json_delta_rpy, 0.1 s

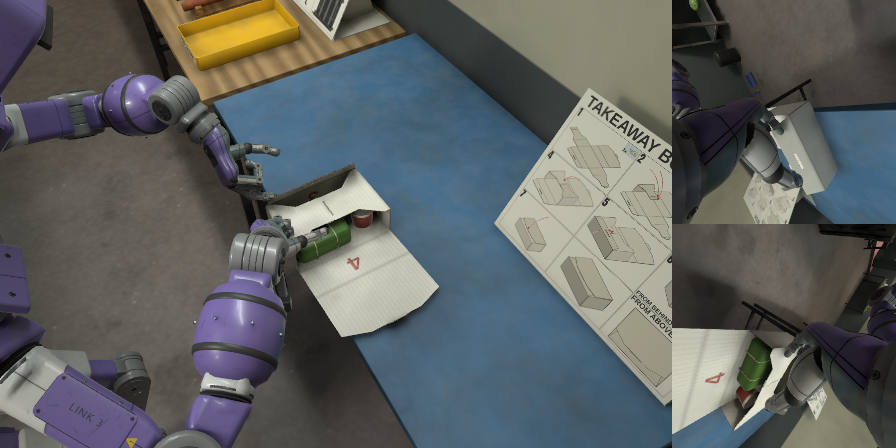R 541 -66 95, 85 32 -42, -50 74 -45, 49, tips 15 2 124, 16 90 125, 7 43 74, -10 40 66. L 542 82 114, 87 -24 -43, 45 74 49, 48, tips 15 -2 124, 15 -87 125, 6 -43 74, -10 -40 66. Base. Camera 353 -712 867, 24 62 -75, 90 -44 -7

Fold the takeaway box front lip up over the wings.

{"right": {"position": {"x": -2.0, "y": -5.0, "z": 3.2}, "grip": 0.53, "index": {"index_x": -0.4, "index_y": 1.1, "index_z": 0.1}}, "left": {"position": {"x": -0.6, "y": -2.4, "z": -3.7}, "rotation": {"roll": 0.7, "pitch": 0.4, "yaw": 0.0}, "grip": 0.54, "index": {"index_x": -0.1, "index_y": -1.1, "index_z": 0.1}}}
